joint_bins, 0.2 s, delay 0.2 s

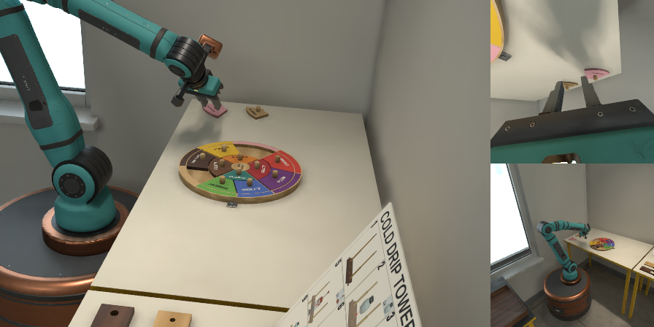R joints -18 -26 139 44 62 -93, 348 235 91, -1 64 -77, -100 -1 0, 34. Base. Camera 1132 -1115 687, -39 80 -45, 88 46 6

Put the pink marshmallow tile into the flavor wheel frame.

107 134 125 130 121 130 78 128 128 128
